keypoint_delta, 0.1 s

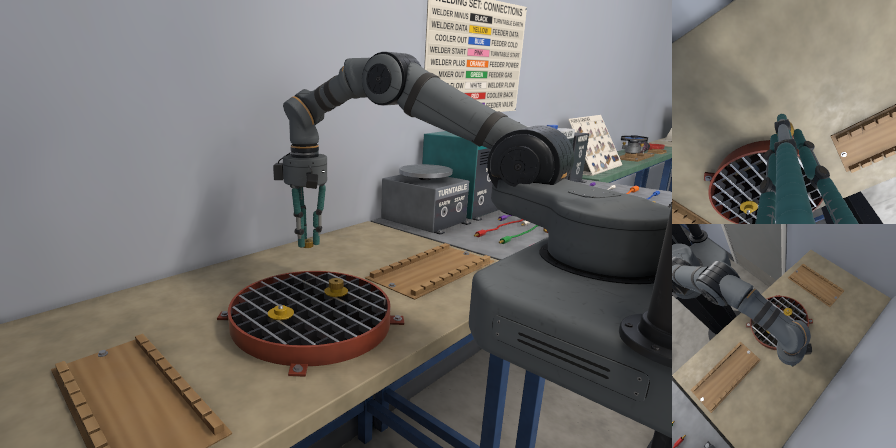R -71 353 1016, 0 100 0, 57 0 82, 28. Base. Camera 440, 0 30 95, 100 1 0

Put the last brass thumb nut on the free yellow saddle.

R494499460524500519478501481 B500500500
